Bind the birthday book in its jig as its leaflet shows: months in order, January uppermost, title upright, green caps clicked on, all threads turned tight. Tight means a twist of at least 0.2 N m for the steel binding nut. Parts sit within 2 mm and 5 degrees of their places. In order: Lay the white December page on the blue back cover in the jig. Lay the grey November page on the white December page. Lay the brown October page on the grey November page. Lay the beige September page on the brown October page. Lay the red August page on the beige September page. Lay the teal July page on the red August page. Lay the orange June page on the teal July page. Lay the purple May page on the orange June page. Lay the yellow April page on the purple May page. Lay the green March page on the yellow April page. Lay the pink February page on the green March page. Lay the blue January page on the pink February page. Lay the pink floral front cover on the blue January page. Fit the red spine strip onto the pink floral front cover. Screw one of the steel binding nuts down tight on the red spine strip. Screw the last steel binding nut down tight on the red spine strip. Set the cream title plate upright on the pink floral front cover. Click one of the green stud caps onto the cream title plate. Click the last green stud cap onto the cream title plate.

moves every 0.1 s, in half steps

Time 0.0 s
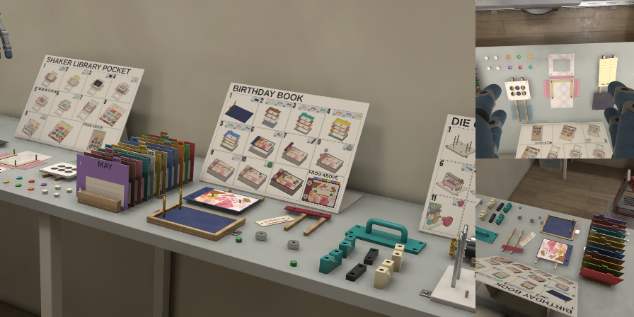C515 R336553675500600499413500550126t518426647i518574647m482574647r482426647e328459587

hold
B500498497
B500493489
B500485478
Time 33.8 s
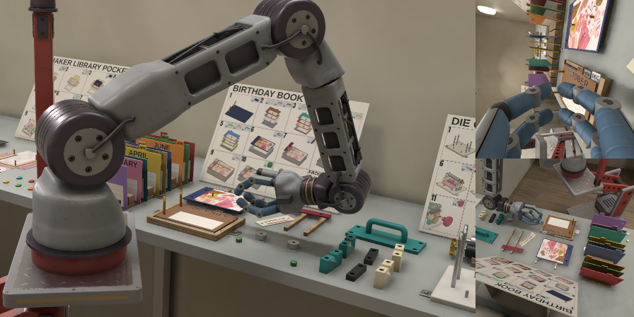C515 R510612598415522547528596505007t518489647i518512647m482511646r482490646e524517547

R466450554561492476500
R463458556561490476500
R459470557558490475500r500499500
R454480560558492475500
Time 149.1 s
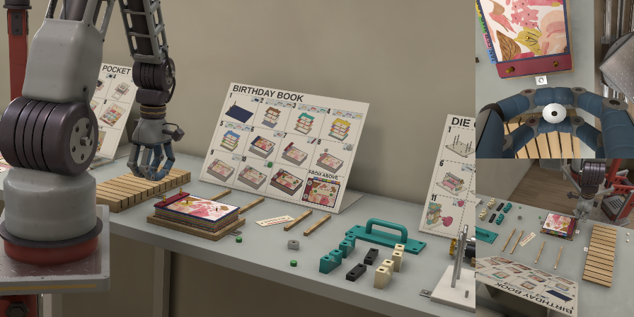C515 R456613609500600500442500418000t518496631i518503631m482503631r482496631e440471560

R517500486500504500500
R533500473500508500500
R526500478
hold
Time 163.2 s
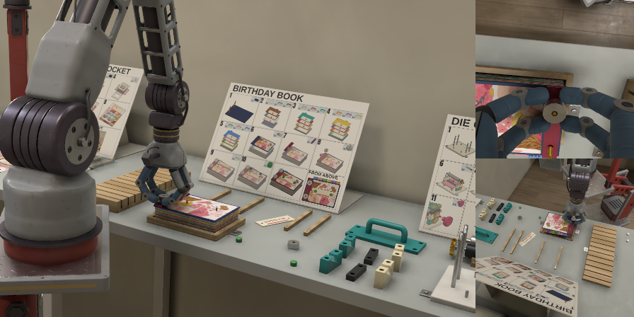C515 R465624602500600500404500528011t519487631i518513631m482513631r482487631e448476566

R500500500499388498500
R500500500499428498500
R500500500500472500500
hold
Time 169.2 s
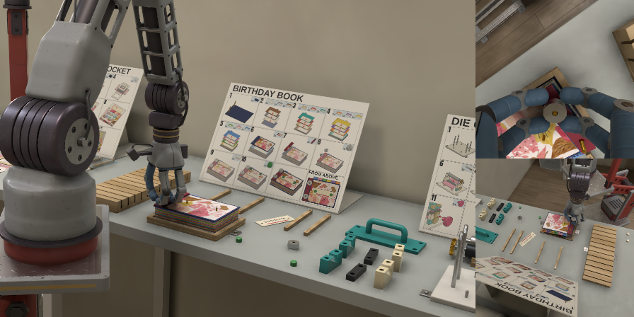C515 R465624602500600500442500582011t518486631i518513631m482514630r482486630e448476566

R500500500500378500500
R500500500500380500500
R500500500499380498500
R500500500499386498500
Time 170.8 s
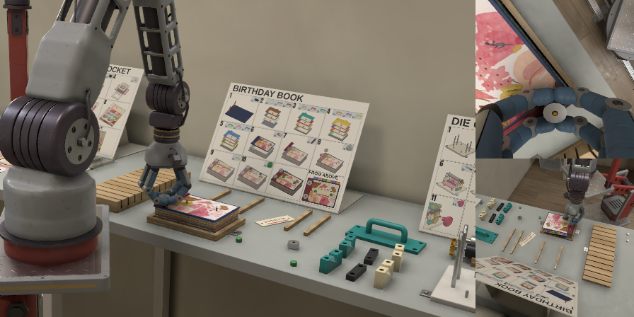C515 R465624602500600500405500470000t518493631i518506631m482507631r482494630e449476566

R500500500500622500500t500517486i500475479m500475479r500524480
R500500500500622500500t501518485i500474477m500473477r500526478
R500500500500622500500
R500500500500622500500i500474478m500474478
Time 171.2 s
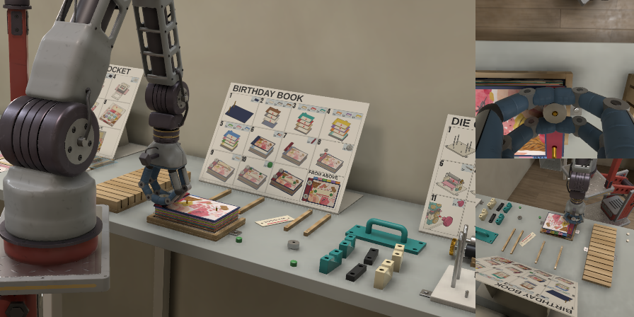C515 R465624602500600500417500555000t519495630i518504630m482506630r482495629e448476566

R500500500500622500500
R500500500501624502500
R500500500501624502500
R500500500500622500500
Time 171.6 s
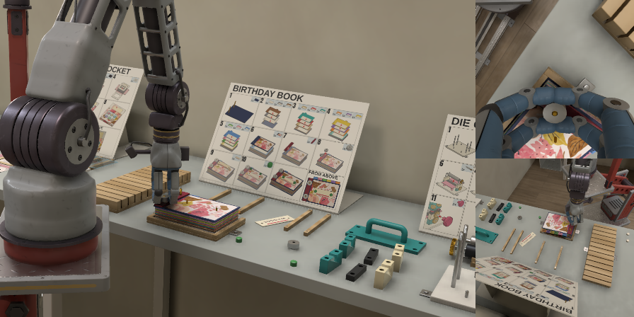C515 R465624602500600500492500600000t520495630i518504630m482506630r482495629e449476566

R500500500500622500500
R500500500501622502500t499518486
R499500498501622502500
R499500498500622500500
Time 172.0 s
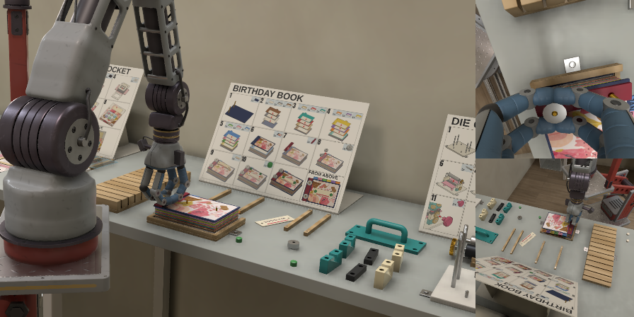C515 R465624602500600500572500569000t519495630i518504630m482506630r482495629e449476566

R500500500500622500500
R500500500500622500500
R500500500500622500500
R500500500501622502500
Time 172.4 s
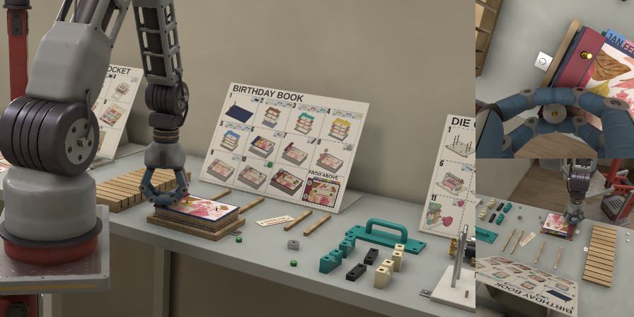C515 R465625602500600500599500487000t519495630i518504630m482506630r482495629e448476566

R500500500501622502500
R500500500500624500500
R500500500500622500500
R500500500500622500500
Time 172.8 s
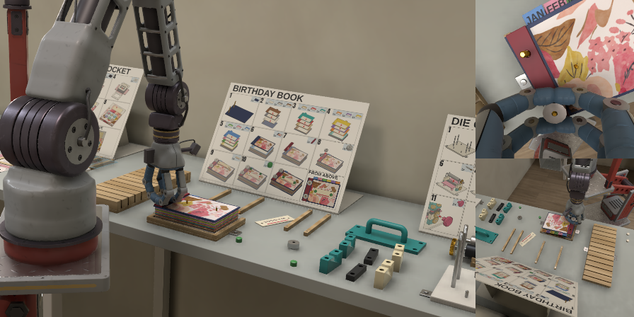C515 R465625602500600500552500414000t519495630i518504630m482506630r482495629e449476566

R500500500500622500500
R500500500500614500500
R500500500500574500500
hold
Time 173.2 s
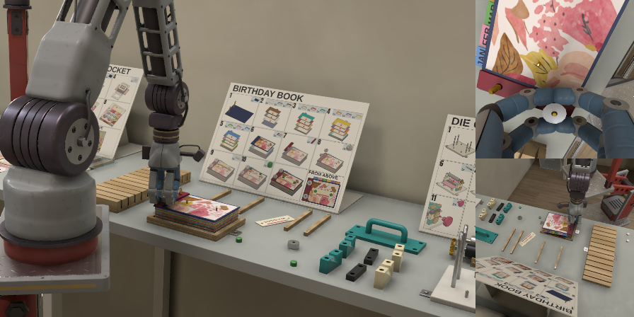C515 R465625602500600500488500401000t519495630i518504630m482506630r482495629e448476566

Rt500516487i500476480m500475480r500524481
R500500500500500500500t500513491i500480485m500480486r500519486
Rt500512491i500481486r500518487
R500500500500492500500t499508494i500487491m500486491r500513491
R500500500500478500500t500499498i500499497m500498497r500501497
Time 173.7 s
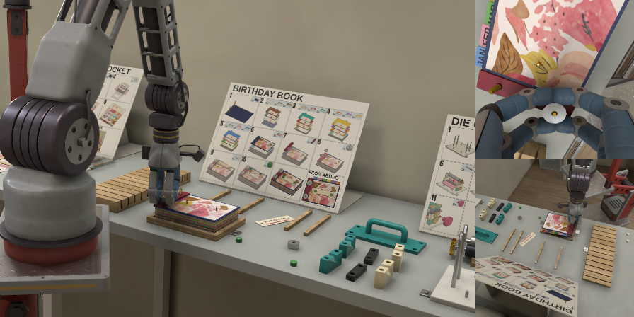C515 R465625602500600500492500400000t518494630i518504630m482505630r482495629e448476566

R500500500500440500500t500493501i500508501m500507501r500492501
R500500500500402500500t500493501i500509501m500508501r500492501
R500500500500382500500
R500500500500378500500
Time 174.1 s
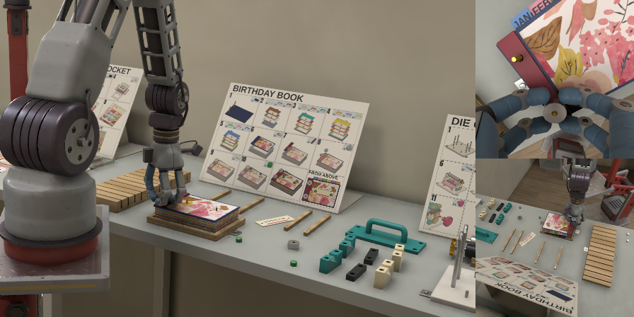C515 R465625602500600500559500419010t518487631i518513631m482513631r482488630e449476566

R500500500500378500500
R500500500500378500500
R500500500500378500500
R500500500500378500500
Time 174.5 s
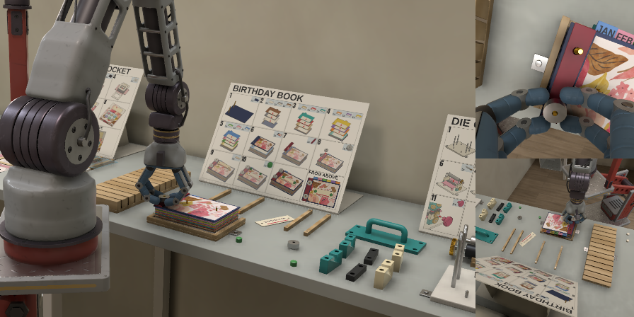C515 R465625602500600500600500496011t518487631i518513631m482513631r482487630e449476566

R500500500500378500500
R500500500502380499500
R500500500502380499500
R500500500499378498500
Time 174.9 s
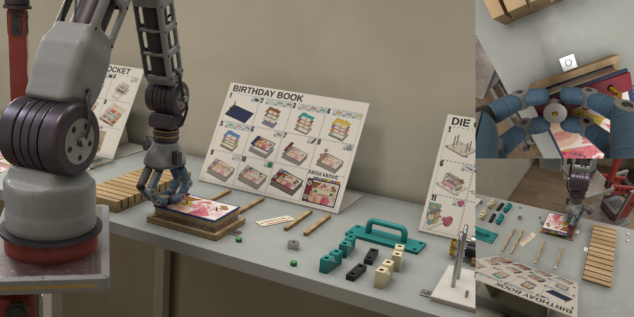C515 R465625602500600500567500575011t518487631i518514631m482513631r482487630e449476566

R500500500499378498500
R500500500500378500500
R500500500500378500500
R500500500500378500500
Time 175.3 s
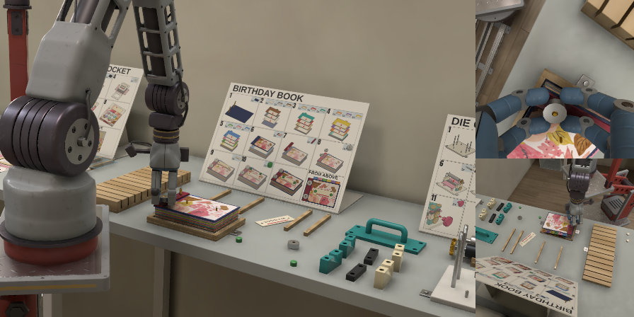C515 R465625602500600500494500600011t518487631i518514631m482513631r482487630e449476566

R500500500499378498500
R500500500499378498500
R500500500500378500500
R500500500500380500500
